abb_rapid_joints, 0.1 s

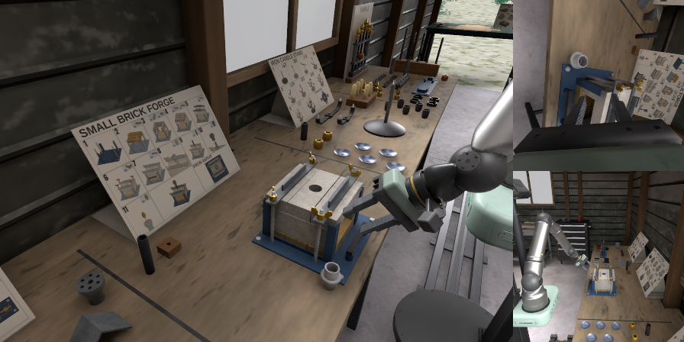R joints -82 30 -15 119 -74 34 29, 347 434 141, 70 8 -71, 68 25 69, 46. Torso joints 518. Base. Camera 260 964 556, 45 -73 -52, -85 -52 0
MoveAbsJ [-82.2,29.6,-14.6,118.5,-73.8,33.5,28.6], vmax, fine, tool0;
g_MoveTo 46.5;
Set_torso [517.9];
Set_base [0.0,0.0,0.0];

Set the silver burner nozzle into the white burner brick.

MoveAbsJ [-68.5,30.3,-3.6,111.6,-53.4,30.7,0.4], vmax, fine, tool0;
Set_base [0.0,0.2,0.0];
